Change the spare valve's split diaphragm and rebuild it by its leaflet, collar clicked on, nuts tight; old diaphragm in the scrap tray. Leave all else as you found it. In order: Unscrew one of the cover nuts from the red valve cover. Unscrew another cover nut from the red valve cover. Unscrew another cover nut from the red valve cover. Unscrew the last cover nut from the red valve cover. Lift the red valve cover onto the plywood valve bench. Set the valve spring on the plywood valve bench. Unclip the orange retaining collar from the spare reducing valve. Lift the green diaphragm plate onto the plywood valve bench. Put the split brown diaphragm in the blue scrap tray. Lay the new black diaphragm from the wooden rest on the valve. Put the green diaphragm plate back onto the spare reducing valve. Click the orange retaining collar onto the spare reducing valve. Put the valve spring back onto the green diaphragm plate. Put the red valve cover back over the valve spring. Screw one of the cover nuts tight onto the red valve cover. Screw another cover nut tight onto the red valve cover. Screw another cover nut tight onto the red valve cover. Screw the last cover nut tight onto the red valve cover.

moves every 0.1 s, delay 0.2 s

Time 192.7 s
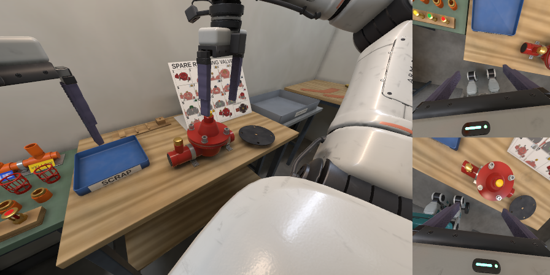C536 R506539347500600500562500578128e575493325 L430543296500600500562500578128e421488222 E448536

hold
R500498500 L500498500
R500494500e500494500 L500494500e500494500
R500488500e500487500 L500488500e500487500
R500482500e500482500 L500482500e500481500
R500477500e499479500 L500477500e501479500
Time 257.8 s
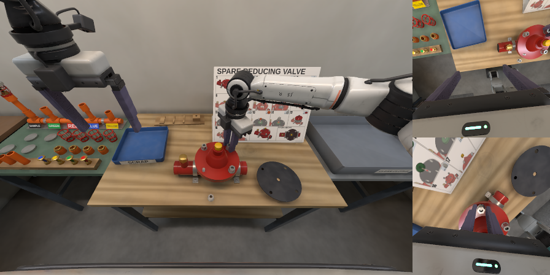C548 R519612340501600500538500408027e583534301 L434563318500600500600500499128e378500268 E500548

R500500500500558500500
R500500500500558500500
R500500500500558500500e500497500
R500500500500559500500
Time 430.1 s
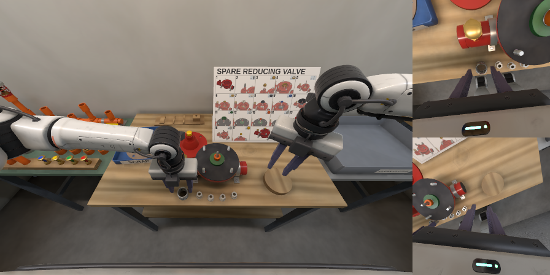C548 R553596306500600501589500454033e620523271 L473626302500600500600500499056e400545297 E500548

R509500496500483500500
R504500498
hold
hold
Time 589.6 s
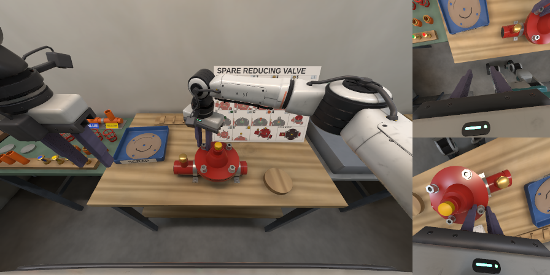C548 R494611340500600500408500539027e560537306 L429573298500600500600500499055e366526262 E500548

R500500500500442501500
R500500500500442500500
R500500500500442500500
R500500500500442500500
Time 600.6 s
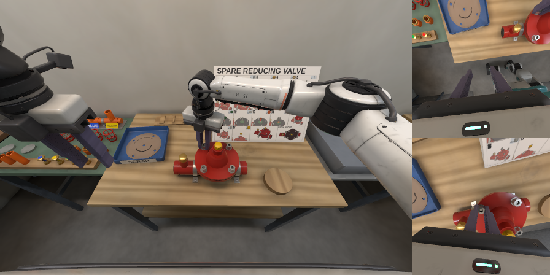C548 R494611340500600500589500454018e560538306 L429573298500600500600500499055e366526262 E500548

R499500500500553501500e501496500
R499500500500553501500
R499500499500554501500
R499500499500554501500
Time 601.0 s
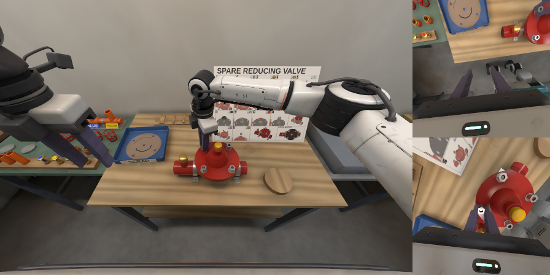C548 R494612340500600500529500404018e560538306 L429573298500600500600500499055e366526262 E500548

R499500499500553501500
R499500499500553501500
R499500499501553501500
R499500499501553500500
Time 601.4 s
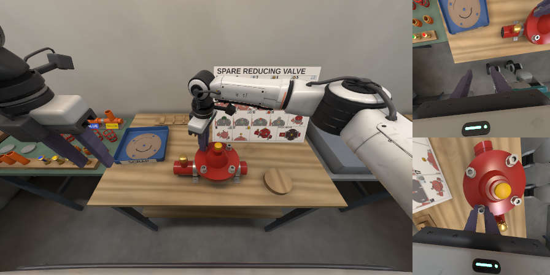C548 R494612340500600500451500413018e560537306 L429574298500600500600500499055e366527262 E500548

R499500499500554500500
R499500499500553500500
R499500499500547500500
R499500499500540500500
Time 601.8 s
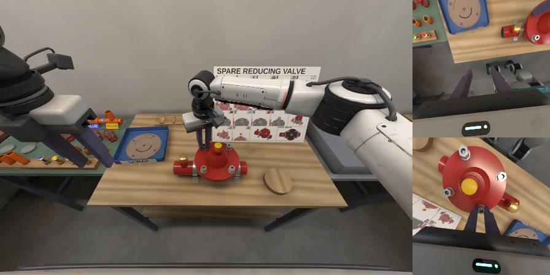C548 R494612340500600500403500474018e560538306 L429574298500600500600500499055e366527262 E500548

R499500499500532500500
R499500499500526500500
R499500499500521500500
R499500499500518500500
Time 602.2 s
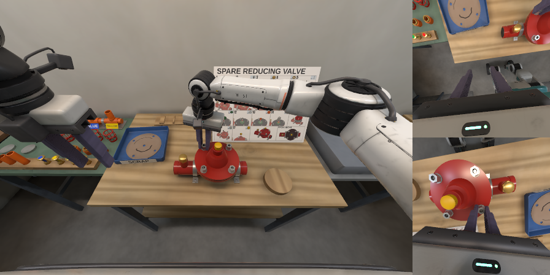C548 R494612340500600500406500535018e560538306 L429574298500600500600500499055e366527262 E500548

R499500499500516500500
R499500499500514500500
R500500500500499500500
hold
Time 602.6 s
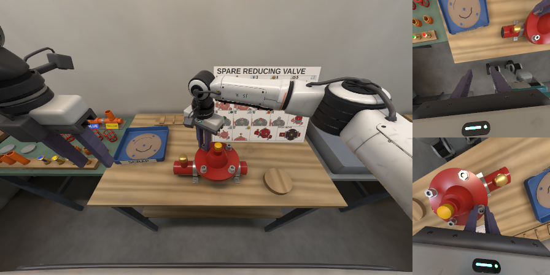C548 R494612340500600500419500558018e560538306 L429574298500600500600500499055e366527262 E500548

hold
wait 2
R500500500500500500510
R500500500500500500509
hold
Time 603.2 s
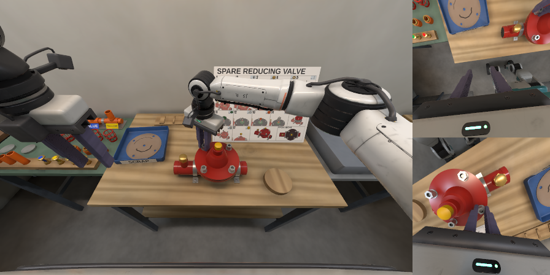C548 R494612340500600500418500558018e560538306 L429574298500600500600500499055e366527262 E500548

hold
hold
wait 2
R500496500
R500489500
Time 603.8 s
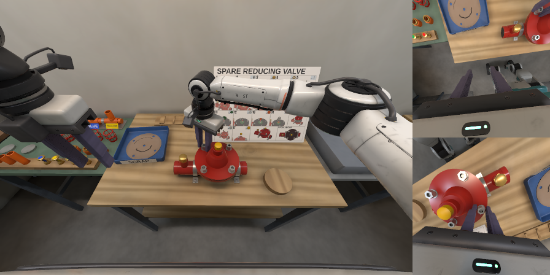C548 R494612340500600500418500558027e560538306 L429574298500600500600500499055e366527262 E500548

R500478500
R500468500
R501462500
R503461498
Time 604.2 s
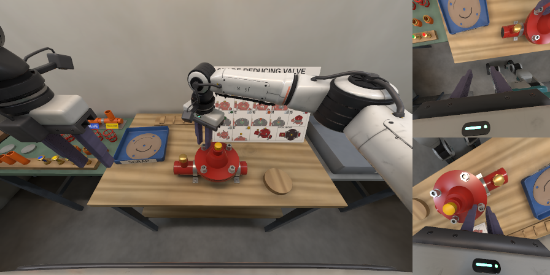C548 R494605340500600500418500558027e560535306 L429574298500600500600500499055e366527262 E500548

R509466494
R517472488
R527480482
R535488476
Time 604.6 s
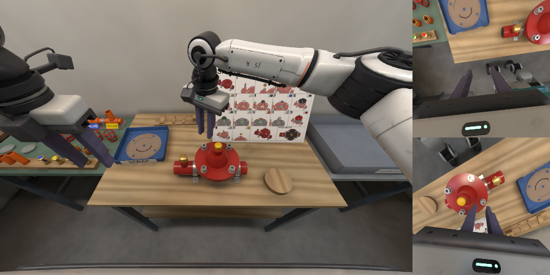C548 R497590338500600500418500558027e563527305 L429574298500600500600500499055e366527262 E500548

R541494473
R543496471
R543497471
R543497471
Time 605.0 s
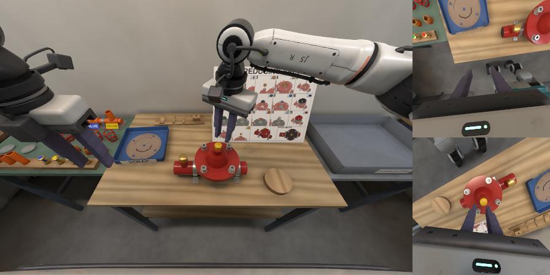C548 R512584328500600501418499558027e579524301 L429574298500600500600500499055e366527262 E500548

R543497470
R543497470
R542497471
R542497472
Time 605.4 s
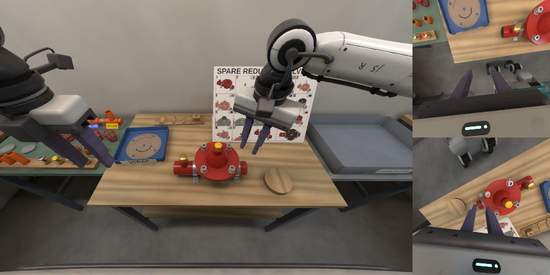C548 R531583315500600501418499558027e599525292 L429574298500600500600500499055e366527262 E500548

R541497473
R539497474
R531498478
R521499485
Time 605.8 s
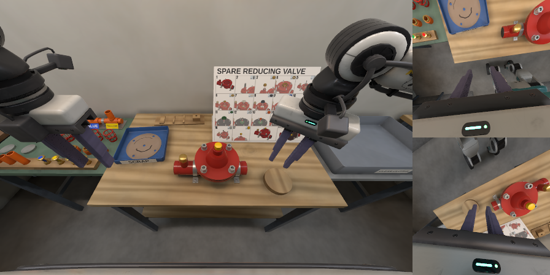C548 R549581303500600501418499558027e616526277 L429574298500600500600500499055e366527262 E500548

R511500493
R504500498
hold
R500500500
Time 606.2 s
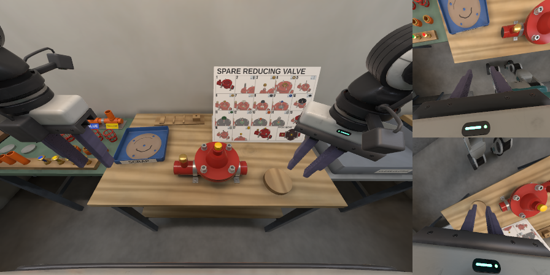C548 R557581298500600500418500558027e623528266 L429574298500600500600500499055e366527262 E500548

hold
hold
hold
hold
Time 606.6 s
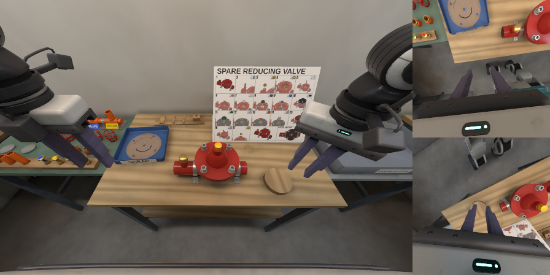C548 R557581297500600500418500558027e623528266 L429574298500600500600500499055e366527262 E500548

hold
hold
hold
hold
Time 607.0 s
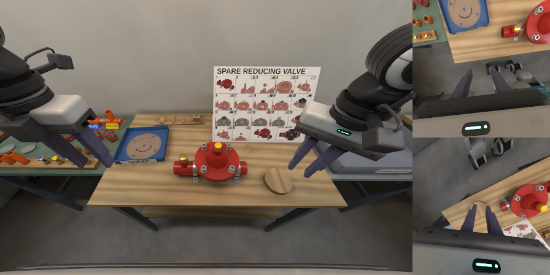C548 R557581297500600500418500558027e623528266 L429574298500600500600500499055e366527262 E500548

done
